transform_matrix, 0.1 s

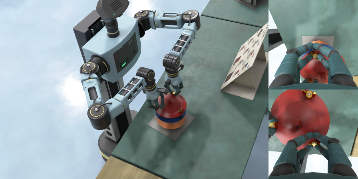R 372 -111 970, 22 4 -97, 19 -98 0, 0, tips 19 -7 130, 19 6 131, -19 13 130, -19 -9 129. L 390 22 967, 1 5 -100, 100 -9 0, 0, tips 18 6 130, 19 -7 131, -19 -8 130, -19 18 132. Base. Camera 1009 -953 2292, -46 49 -74, 81 57 -13
right matrix: 0.955 0.191 0.225 0.372 0.187 -0.981 0.042 -0.111 0.229 0.002 -0.974 0.970; gripper: 0.000; thumb: 0.019 -0.007 0.130; index: 0.019 0.006 0.131; middle: -0.019 0.013 0.130; ring: -0.019 -0.009 0.129
left matrix: 0.089 0.996 0.006 0.390 0.995 -0.089 0.053 0.022 0.054 0.002 -0.999 0.967; gripper: 0.000; thumb: 0.018 0.006 0.130; index: 0.019 -0.007 0.131; middle: -0.019 -0.008 0.130; ring: -0.019 0.018 0.132
base: 0.000 0.000 0.000

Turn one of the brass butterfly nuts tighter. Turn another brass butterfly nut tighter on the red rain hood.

right matrix: 0.941 0.250 0.228 0.373 0.244 -0.968 0.055 -0.109 0.234 0.004 -0.972 0.979; gripper: 0.002; thumb: 0.019 -0.012 0.130; index: 0.019 0.010 0.131; middle: -0.019 0.014 0.130; ring: -0.019 -0.013 0.130
left matrix: 0.092 0.996 0.006 0.390 0.994 -0.092 0.053 0.022 0.054 0.001 -0.999 0.966; thumb: 0.018 0.005 0.129; index: 0.019 -0.004 0.129; middle: -0.019 -0.005 0.129; ring: -0.019 0.010 0.129
